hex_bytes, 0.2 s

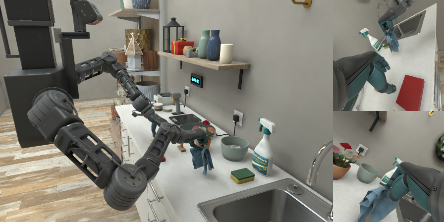R 173 507 957, 51 84 20, 80 -54 27, 1, tips 14 28 124, 18 43 123, 6 45 63, -10 43 55. L -26 547 1126, 13 99 -5, -91 14 40, 52, tips 15 -13 124, 21 -81 125, 4 -81 126, -13 -81 121. Base. Camera 1571, 0 33 94, 100 0 0

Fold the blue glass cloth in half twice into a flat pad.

8007FB7FC8488027E2FFF80080080080080080080080080080080080080080080080080180E74A800800800800800800800800800800800800800800800
